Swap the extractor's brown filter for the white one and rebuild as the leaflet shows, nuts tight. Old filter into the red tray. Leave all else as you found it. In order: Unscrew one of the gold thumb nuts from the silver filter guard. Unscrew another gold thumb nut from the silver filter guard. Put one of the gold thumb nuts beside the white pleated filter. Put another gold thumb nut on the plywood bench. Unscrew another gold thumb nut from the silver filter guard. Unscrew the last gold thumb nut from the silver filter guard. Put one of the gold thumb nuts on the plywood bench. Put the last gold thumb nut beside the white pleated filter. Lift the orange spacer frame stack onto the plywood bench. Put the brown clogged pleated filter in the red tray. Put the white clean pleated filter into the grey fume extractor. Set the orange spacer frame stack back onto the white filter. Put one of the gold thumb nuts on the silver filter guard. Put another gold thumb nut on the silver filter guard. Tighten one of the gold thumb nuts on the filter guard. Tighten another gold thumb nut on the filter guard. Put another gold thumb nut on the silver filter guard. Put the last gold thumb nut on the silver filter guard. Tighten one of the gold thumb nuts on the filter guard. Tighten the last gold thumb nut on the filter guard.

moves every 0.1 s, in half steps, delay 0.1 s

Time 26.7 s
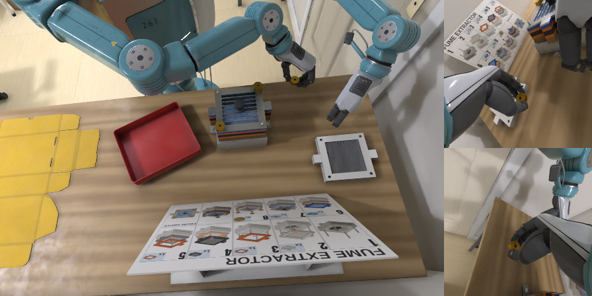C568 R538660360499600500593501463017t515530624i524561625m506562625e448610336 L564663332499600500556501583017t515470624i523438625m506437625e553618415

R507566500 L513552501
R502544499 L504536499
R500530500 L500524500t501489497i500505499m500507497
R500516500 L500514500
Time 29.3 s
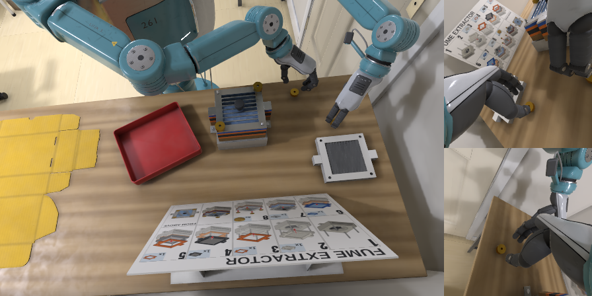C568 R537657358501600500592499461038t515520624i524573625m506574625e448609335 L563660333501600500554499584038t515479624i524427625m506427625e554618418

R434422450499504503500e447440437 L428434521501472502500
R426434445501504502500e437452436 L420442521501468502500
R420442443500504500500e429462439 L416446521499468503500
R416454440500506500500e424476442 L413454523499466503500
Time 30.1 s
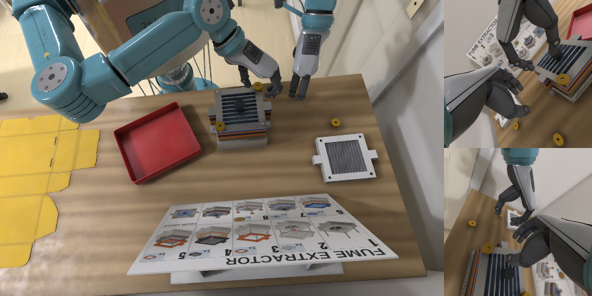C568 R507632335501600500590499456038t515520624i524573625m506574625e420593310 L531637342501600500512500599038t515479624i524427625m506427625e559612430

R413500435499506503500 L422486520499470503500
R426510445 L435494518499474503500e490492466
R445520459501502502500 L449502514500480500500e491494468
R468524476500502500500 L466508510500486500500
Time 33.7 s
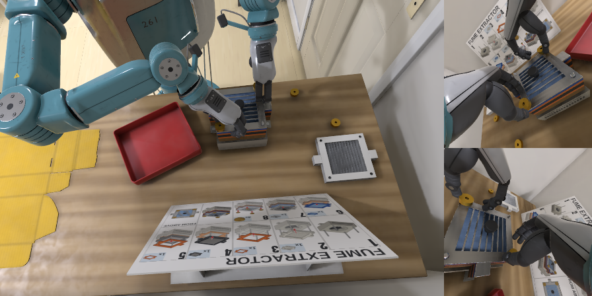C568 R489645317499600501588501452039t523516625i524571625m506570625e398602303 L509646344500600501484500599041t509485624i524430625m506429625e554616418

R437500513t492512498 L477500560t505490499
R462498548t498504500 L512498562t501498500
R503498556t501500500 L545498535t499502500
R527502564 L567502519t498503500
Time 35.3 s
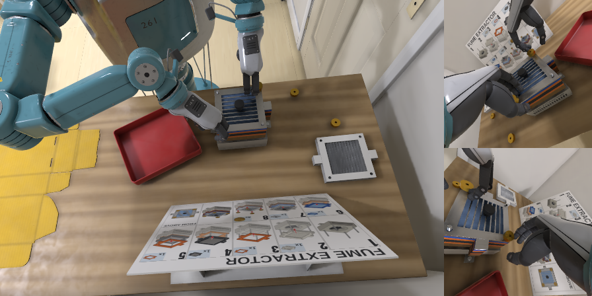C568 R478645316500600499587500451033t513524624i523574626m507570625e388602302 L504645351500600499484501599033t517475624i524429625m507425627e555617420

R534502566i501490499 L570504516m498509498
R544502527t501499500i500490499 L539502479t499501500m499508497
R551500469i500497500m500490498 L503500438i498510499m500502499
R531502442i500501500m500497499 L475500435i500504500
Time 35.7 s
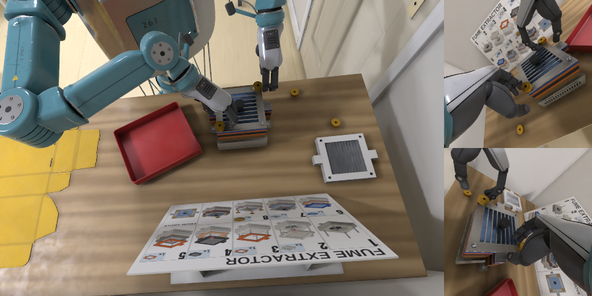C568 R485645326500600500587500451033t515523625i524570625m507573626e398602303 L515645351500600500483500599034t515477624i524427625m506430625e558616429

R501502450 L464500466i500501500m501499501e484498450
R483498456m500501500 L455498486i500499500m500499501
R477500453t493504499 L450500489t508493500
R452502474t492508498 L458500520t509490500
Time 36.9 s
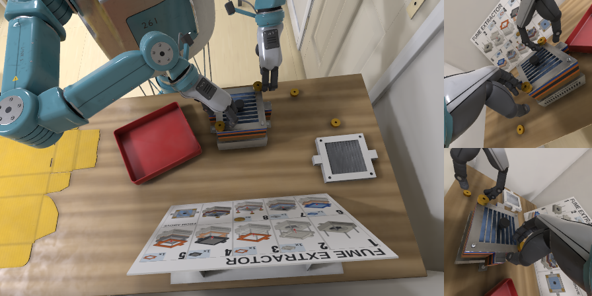C568 R485645326500600500587500451033t515523625i524570625m507573626e398602303 L515645351500600500483500599033t515477624i524427626m506430624e558616429

R501500450i500502500m500499500 L464500466i500501500
R483498456i500501500m500501500 L455496486i500499500
R477500453t493504499 L452498488t508494500i500499500
R452502474t492508499 L458500520t509490500
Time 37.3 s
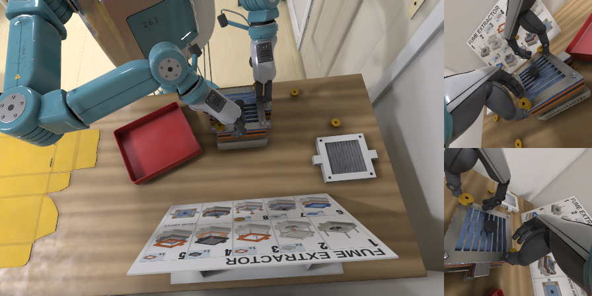C568 R489645317499600501588501452039t523516625i524570625m506570625e398602303 L509645344500600501484499599040t508485624i524430625m506430625e555616418

R436500511t492512498 L477502560t506490499
R461498547t498504499 L512500562t500498500
R504498557t500501500 L543498534t498501500
R528502565t501499500e550494503 L566502517
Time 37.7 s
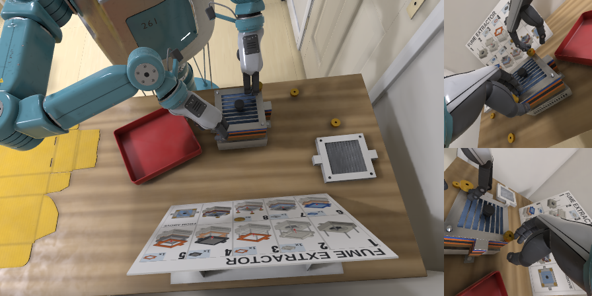C568 R478645316500600499587500450033t514524624i523574626m506571625e388602302 L504645351500600499484501599033t517475624i524429625m507425626e555617420

R532502567i501490499e553494504 L569502517m498509498
R542502525t501499500i500490498 L540502481m499508498
R551502469i500497499m501490498 L503502438i498510499m500502499
R533502440i500501500m500496499 L475500435m500499500
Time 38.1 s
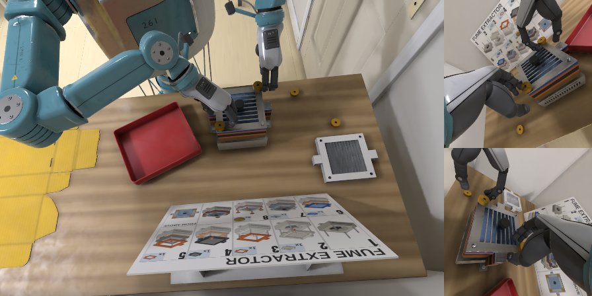C568 R485645326500600500587500451033t515523624i524569625m506573626e398602303 L515645352500600500483500599034t515477624i524426626m506430625e558615429

R501502450m500499500 L464500466i500501500
R483498456t497502500m500501500 L455498486
R475500454 L452500488t508494500i501499500
R452502474t492508499 L458500520t509490499e496498491
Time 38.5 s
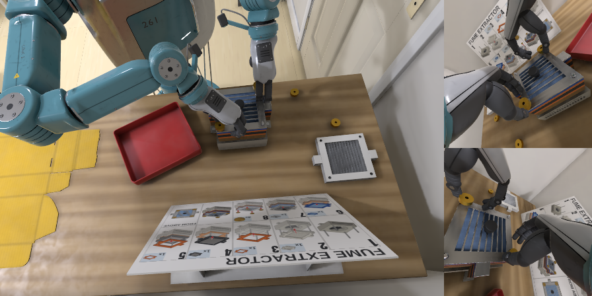C568 R489645317499600501588501452039t523516625i524570625m507570625e398602303 L509645344500600500483500599040t508485625i523430625m506429625e554617418

R437502513t492512498 L476500559t506490499i500499500
R461498547t498504499 L512498562t500498500
R503498556t500500501 L545500535t498501500
R528502565t501499501 L567502519t498502500
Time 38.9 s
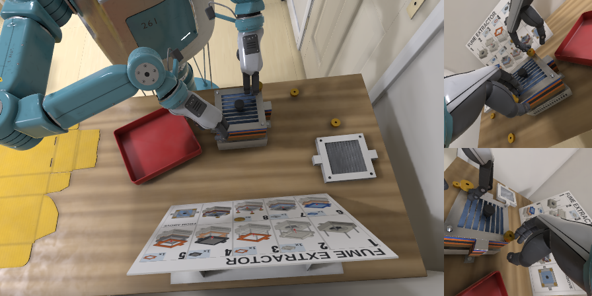C568 R478645316500600499587500451033t514524624i524575626m507571625e388602302 L504645351500600499484501599033t517475624i524429625m507425626e555616420

R528502572i501490499 L569502522m498509498
R515500557i500490499 L545502521i498506499m499509498
R502502525i500497500m500490499 Li498511499m500502500
Ri500501501 L502500499
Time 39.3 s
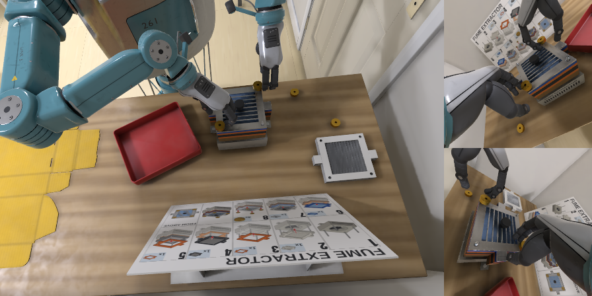C568 R483645328500600500587500451033t514523625i524570625m507574625e398602303 L516645354500600500484500599034t516477624i524426626m506430625e559615431

Ri500502500m500499500 Li500501500m500498500
Lm500499500
R516500485m500501500 L497500478i501498500
R544500454500498500500 L493500438
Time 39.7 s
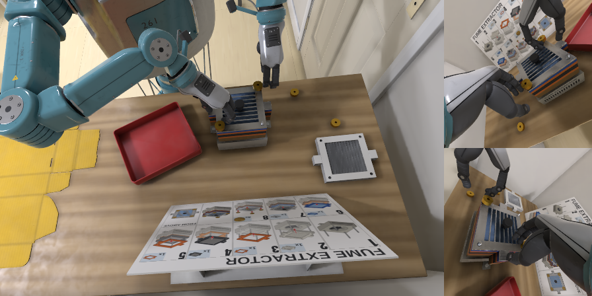C568 R483645328500600500587500451032t514523625i524570625m506570625e398602303 L516645354500600500483500599032t516477624i523430625m506430625e559615432

R545500440 L482500428i500499500
R516500447 L469500456
R489498457499500498500 L459498481
R483500452 L451498484e484498460
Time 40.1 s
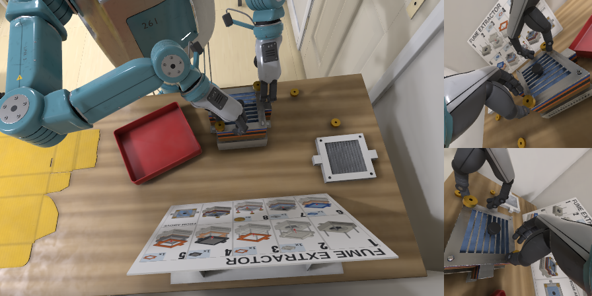C568 R490645319499600501588501452036t519519625i524571625m506571625e400602303 L513645344500600501483499599036t511481624i524429625m506429625e555616420

R465502461 L452500503t509493500
R437502491t492512498 L463500543t509488500
R445500533t497508498 L494500564t503494500
R483496554t499502500 L530498550t499499500
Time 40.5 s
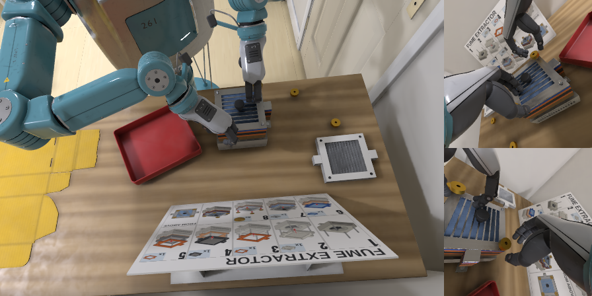C568 R482645313500600500588500452034t515522625i524571625m506571625e391602303 L504645345500600500484500599033t516477624i524429625m506429625e554616416

R517500558t500499500 L554500524t498501500
R529504570i500493500 L571504521
R534500545t501499500i499489499 L553502501t499501500m499510498
R549502492i500496499m501490498 L521502455i498510499m500504499
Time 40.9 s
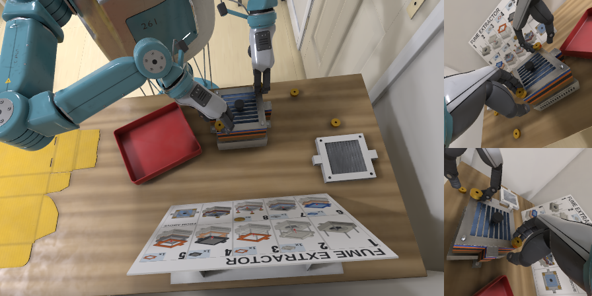C568 R482645323501600500587499451038t515524624i524573626m506580627e395602303 L512645352500600500484500599038t516476624i526421626m506427626e558616428

R544502447i500499500 L486500430i499506499m500501500
R515502442i500502501m500499500 L468502451i500501500m500499501
R491498456 L461498480e485498459
R482498454t495503500i500501500 L452498486t506496500m500499500e484498460
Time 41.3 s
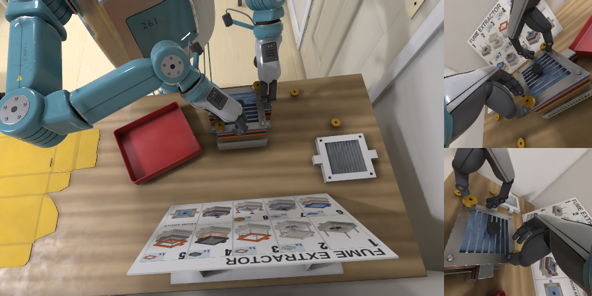C568 R490645319499600501588501452035t520520625i524570625m507570625e400602304 L513645343500600501483499599035t510481624i523430625m506430625e555616421

R466502462t493507500 L453500502t508492500e489502476
R441502493t492513499 L466502543t505490499e503504508
R445500536t498506499 L494500568t501496499
R483496554t500501500 L529498548t499500500
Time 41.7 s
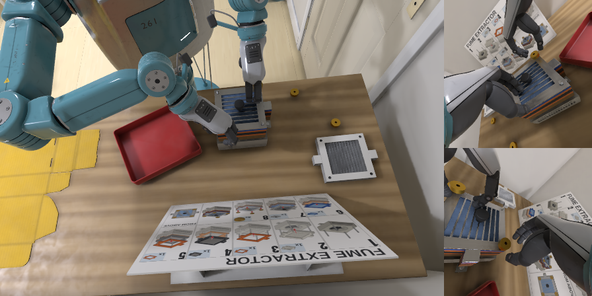C568 R482645313500600500588500452033t514523625i524571626m506570625e391602303 L504645345500600500484500599032t516477624i524430625m506429625e554616416

R518500557t502499500i500499500 L555500522
R529504570i501492499 L571504521m499507498
R534500545t501499500i500490499 L552502502t499501500m499509498
R549502492i500496499m501490498 L515502454i499509499m500503500
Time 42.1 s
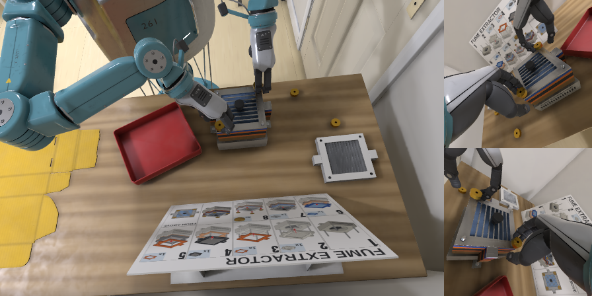C568 R483645323501600500587499451037t515524624i524573626m506579627e395602303 L513645352500600500484501599037t516477624i525422626m506427625e558615428

R544500447i499500500m500495499 L485502429i499506499m500500501
R515502442i500501500m500499500 L470502450i500501500
R491498456m500501500 L462498482i500499500m500499500
R482498454t495503499i500501500 L452498486t505495500
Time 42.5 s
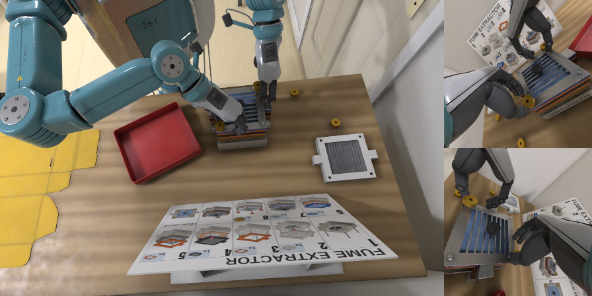C568 R490645319499600501588501452035t520520625i523570625m507570625e400602304 L513645343500600501484499599036t511481624i523431625m506430626e555616420

R466502462t493506499 L455500501t507492500e491498475
R441502493t492513498 L468502542t504489499
R445500536t498506499 L494498568t501497500
R483496554t500501500 L528496551t499500500
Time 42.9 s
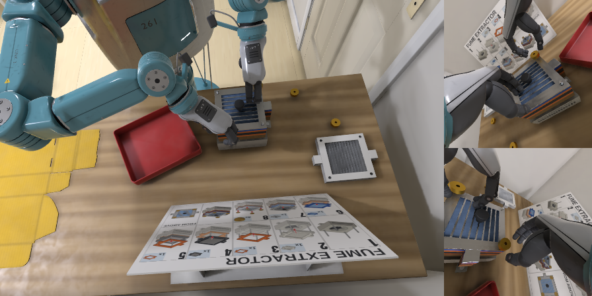C568 R482645313500600500588500452033t515523624i524571625m507571625e391602302 L504645345500600500484500599033t516477624i524429625m506429625e554616416

R520502537500508500500t501499501 L543500508501508502500
R537506517501520502500i501492499 L536506482503522501500t499501500m499508498
R527502497501526502500t501499500i500491499 L512502478500524500500m499508498
R515500493i500497500 L501500483500514500500m500503499
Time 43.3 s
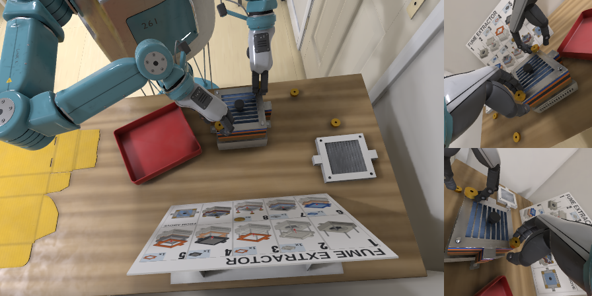C568 R483645320500600500584500446034t515523624i524573625m507572625e395602303 L510645350500600500491500600034t516476624i524428625m507428626e557616425

Ri500500501 Lm500500501
Ri500501500 Lm500499501
Ri500501500
Rt500502500i500496500m500497500 Lt500497500i500502500m500503500
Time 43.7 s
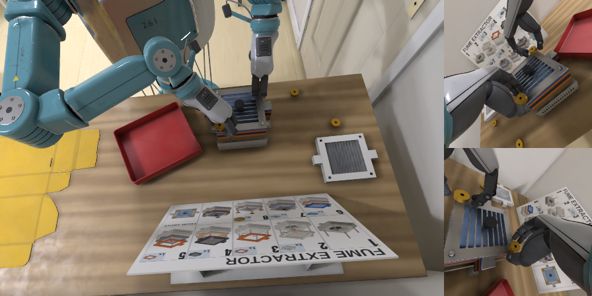C568 R485645319500600500580500440033t515523624i524570626m507571625e398602303 L510645348500600500497500600033t515477624i524429625m506430626e557616424

Rt500504500i500495500m500495500 Lt500495500i500504500m500506500
Rt500504500i500494500m500495500 Lt500495500i500504500
Rt500504500i500494500m500495500 Lt500495500i500504500m500506500
Rt500504500i500495500m500495500 Lt499495500i500504500m500506500
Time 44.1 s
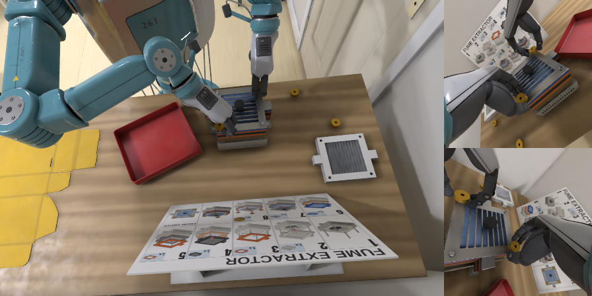C568 R485645319500600500580500440025t515526624i524566626m507567625e398602303 L510645348500600500497500600025t516473625i524433625m506435626e557616424

Ri500494500m500495500 Lt499500500i500504501m500501500
Rt500499500i500499500m500499500 Li500504500m500500499
Rt500506498i499496498m499497498 Li500506500
Rt501514496i499493497m499494497 Lt500493499i500502499m500504499
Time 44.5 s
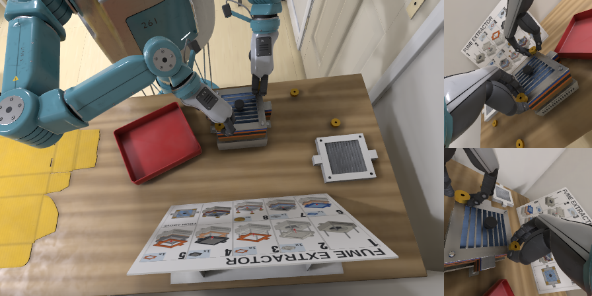C568 R485645319500600500580500440020t515527624i524561626m507563626e398602303 L510645347500600500497500600021t515473625i524437626m506436626e557616424

R498500501t502519495i499491497m499492497 Lt501486497i499505498m500507498
R498498501500498500500t502517495m500492497 L500500500500498500500t502484496i499506498m500508498
R499498498500486500500i498491497 L500500500500486500500
R499498498500472500500t501516495i498490497m500491496 L500500500500472500500t502485496i499507498m499508497
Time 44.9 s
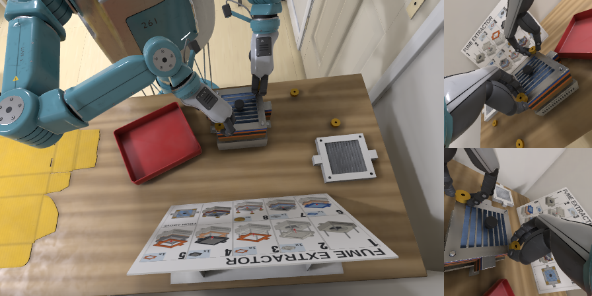C568 R485645319500600500581500441017t516530624i524561625m506563625e398602303 L510645347500600500496500600018t515471625i524438626m507438626e557616424

R499498498500464500500 L500498500500464500500
R500498500500462500500 L500498500500462500500
R500498500500462500500 L500498500500462500500
R500498500500462500500 L498498501500464500500
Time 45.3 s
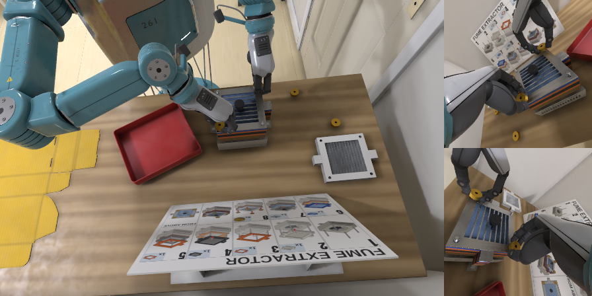C568 R485645319500600500592500461016t515530624i524560625m506563625e393602303 L510645348500600500473500596018t516470625i524437626m506438626e555616420

R500496500500464500500 L498496501500464500500e488492467
R500492500500466500500e487492499 L500494500500466500500e491480468
R500480500500478500500e494484499 L502480499500478500500t501484495i498508497e497466478
R507466500 L508468502e504466495
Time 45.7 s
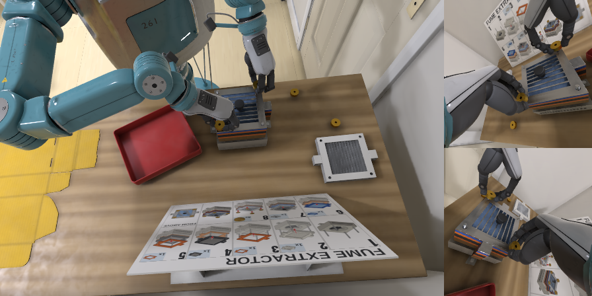C568 R485644319500600500599500486016t515530624i524560625m506563625e391602302 L510644348499600500450500586018t516470625i524437626m506438626e553615414

R532458508500506500500 L532470508502506499500e519474529
R561460517500512500500 L561482513502516499500
R586472523500518500500 L584496515500520500500
R600486526500520500500 L593508518498522501500
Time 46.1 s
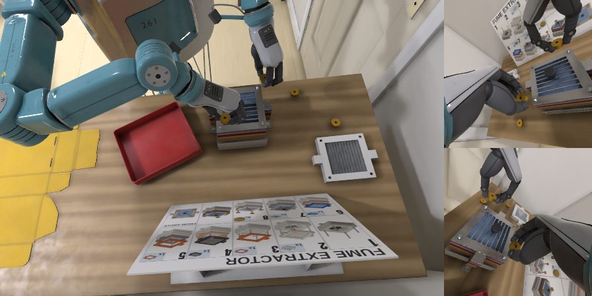C568 R491636320500600500599500486016t515530624i524560625m506563625e397597303 L516638349500600500451500587018t516470625i524437625m506438626e556610418

R603502526499522498500 L596520519500524500500t501483494i499509497m500509496
R603514526499522498500 L596528519499524498500t501481494i498510497
R602528524499522498500 L594536520500524500500
R598540522499520498500 L593540518500524500500
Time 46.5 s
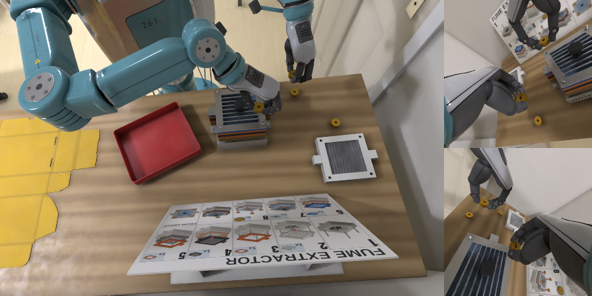C568 R512636326500600500596501471016t515530624i524560625m506563625e419595310 L535642353500600500466500594017t516470624i524437625m506439625e561610439

R591554522499518498500 L590546518500522500500
R580568520499518498500 L585552516499520498500
R567582516499516498500 L577560516499520498500
R554592513499512498500 L569566515499518498500
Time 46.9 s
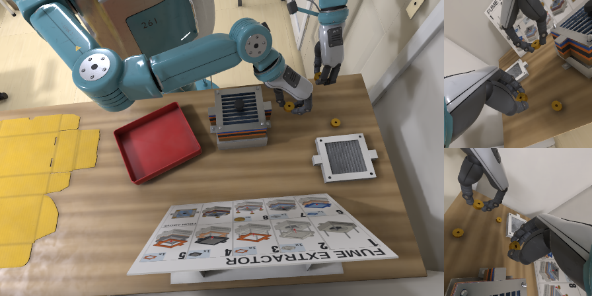C568 R530646331500600500591500458016t515530624i524560625m506563625e437599322 L554651356500600500481500598017t516470624i523437625m506439625e561611452

R536596508 L554572510500514500500
R522592505499504498500 L539572508500510500500
R510576501 L521560503
R503556501 L508548502
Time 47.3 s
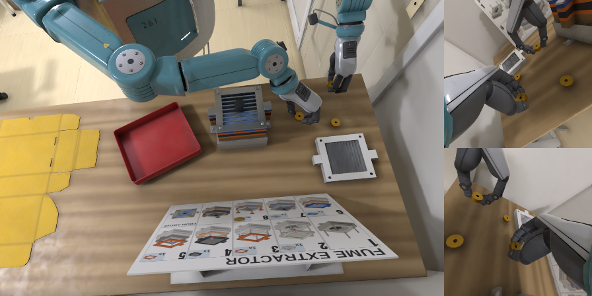C568 R539665333500600500588500453016t515530624i524560625m506563625e445609332 L566666359500600500492500600017t516470624i523437625m506439625e560614455

R500536500 L500534500
R499524498 L498522501
L500510500
R500504500
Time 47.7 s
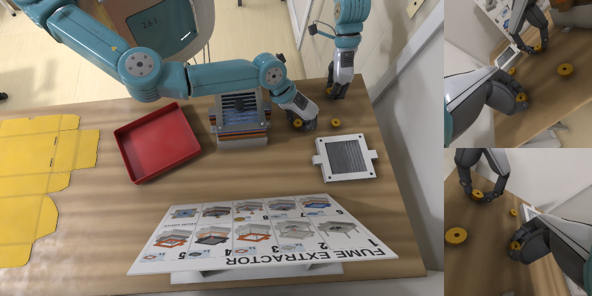C568 R539673333500600500588500453016t515530624i524560625m506563625e446613334 L567674359500600500492500600017t516470624i523437625m506439625e559617454

R500500500
hold
hold
Rt501508498i499495499m500496499 Lt500490498i500505499m500505498
Rt500501500i500499500m500499500 Lt501500500i500501500m500501500
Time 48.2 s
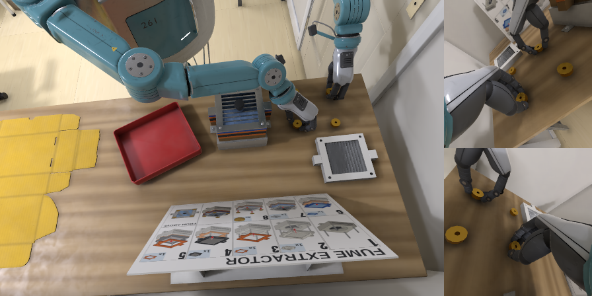C568 R539674333500600500588500453016t515530624i524560625m506563625e446613334 L567674359500600500492500600017t516470624i523437625m506439625e559617454

Rt500499500i500501500m500501500 Lt500501500i500499500m500499500
Rt500499500i500502500m500502500 Lt500501500i499498500m500498500
Rt500499500i500502500m500502500 Lt500501500i500497500m500497500
Rt500498500i500503500m500503500 Lt500502500i500497500m500497500
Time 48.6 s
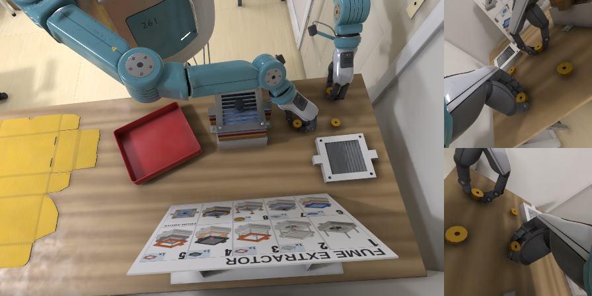C568 R539674333500600500588500453021t515527624i525562626m507565625e446613334 L567674359500600500492500600022t516473625i523435626m506437625e559617454

Rt500492500i500511500m500508500 Lt500507500i500492500m500491500
Rt500491500i499512500m500509500 Lt499512499i500491500m500489500
Rm500507500 Lt499508500
Lt500503500
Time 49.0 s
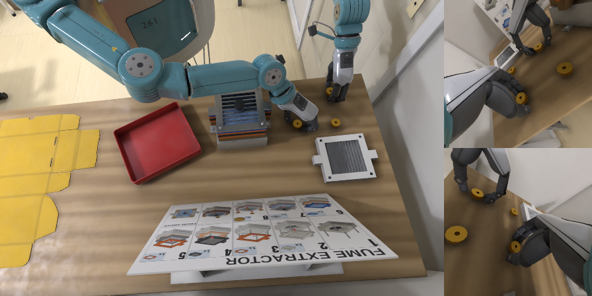C568 R539674333500600500588500453038t515520624i524573626m507573625e446613334 L567674359500600500492500600039t515481624i523427626m506427626e559617454

hold
hold
R500490500 L500494500
R500472500 L500480500
R497446499500502500500 L497464499
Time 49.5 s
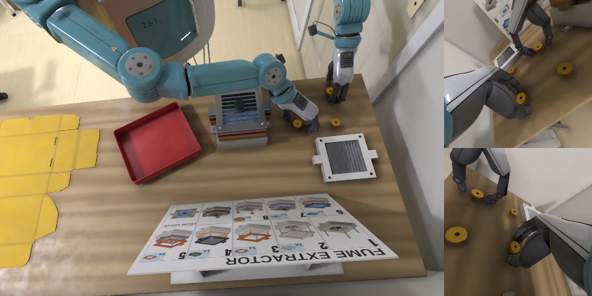C568 R539673333500600500588500453042t515518624i524575626m507575625e446613334 L567673359500600500492500600043t515482625i524425626m506424626e559617454

R491422501502504499500 L492454495499500503500
R481406500502508496500 L485446491499500506500
R466402499503514493500 L478440488499500506500
R451406498505522492500e458460453 L469442485498502508500
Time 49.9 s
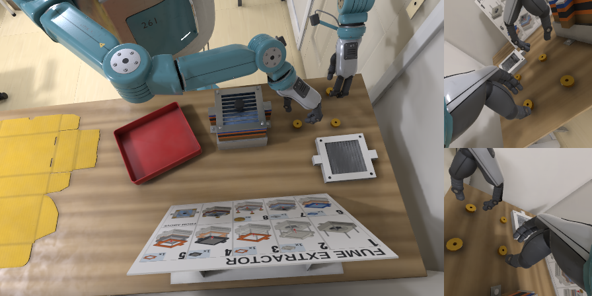C568 R537656333502600500586498449042t515518624i524575626m507575625e444605329 L565663358498600499492500600043t515482625i524425626m506424626e559615454

R437418498508528490500 L460444478498500511500
R427434498508532487500 L453448476499500513500
R422450498508534487500 L446454473500500514500
R421464499508534487500 L445458471498500516500e503492467
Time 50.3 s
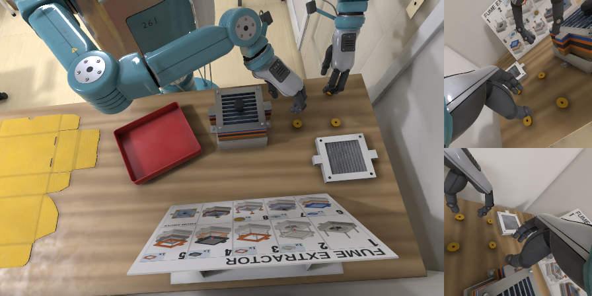C568 R524640332512599504574494433042t515518624i524575626m507575625e434598319 L556652354490599498492501600043t515482625i524425626m506424626e560613451

R421474499508534487500 L443464471498500516500e502494470
R422482498508534487500 L442468469498502518500e500498467
R422488498508534487500 L439472468498502518500
R423494500508534487500 L439474468498500518500
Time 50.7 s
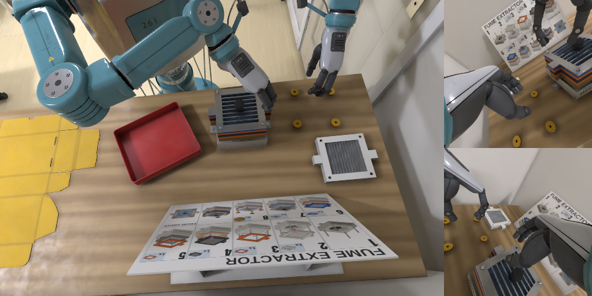C568 R508635332523597505555492417042t515518624i524575626m507575625e423597311 L543644347478598497493501600043t515482625i524425626m506424626e561612444

R422500501508534487500 L438476467498500518500
R422506501508534487500 L438482467496500517500
R422512501508534487500e460492486 L442488469498500516500
R423516500508534487500e461472487 L448496474498500516500
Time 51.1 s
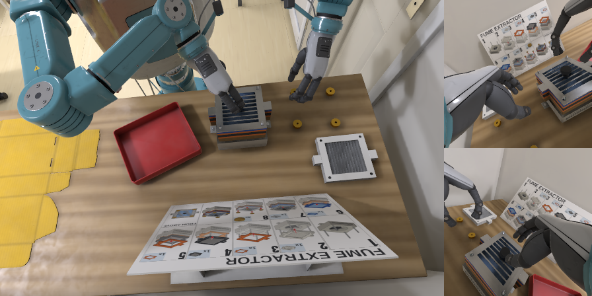C568 R492634332534594504532493406042t515518624i524575626m507575625e413599307 L530640340467594495492502600043t515482625i524425626m506424626e560613436

R426520500507534488500e464466488 L457500478499500513500
R436524501506528491500e475474495 L465506482499500510500
R452524500506522494500e480478494 L474508486498500508500
R468524499504514495500e490484499 L483512492
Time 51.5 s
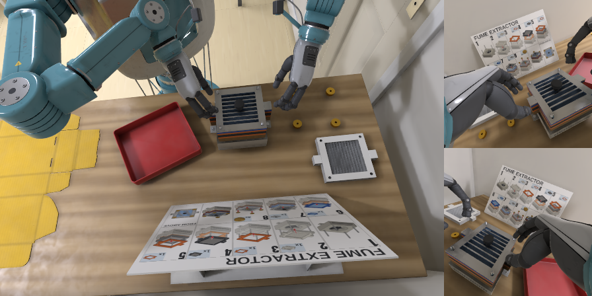C568 R478638332542591500511495401042t515518624i524575626m507575625e406593305 L521640336459591495492502600043t515482625i524425626m506424626e558615431

R483520499503508498500e496488501 L491510494
R491516501502504499500e501494502 L496510498
hold
hold
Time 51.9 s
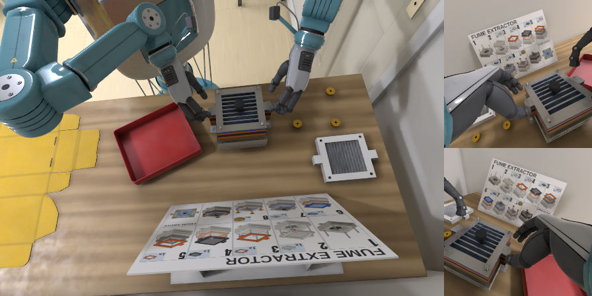C568 R474642332544590499505497400042t515518624i524575626m507575625e404591305 L519642335457590494492503600043t515482625i524425626m506424626e558617430

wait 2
Lt500501500i500498500m500501499
Lt500507501i499491501m499510495
Lt500518501i496480501m499523480
Lt500525499i495475499m500529462
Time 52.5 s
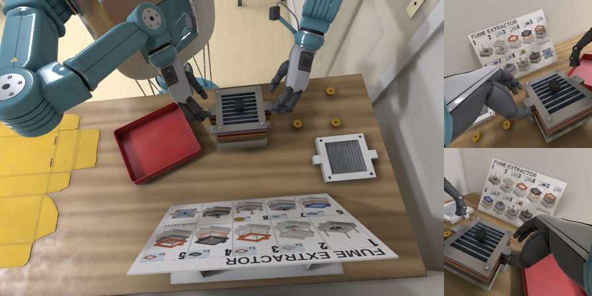C568 R475642332544590499505497400042t515518624i524575626m507575625e404591305 L519642335457590494492503600044t515484625i523422626m506428624e558617430

Lt500522497i494480497m501519457
Li495490497m501508475
Lm501501489
Lm500500496
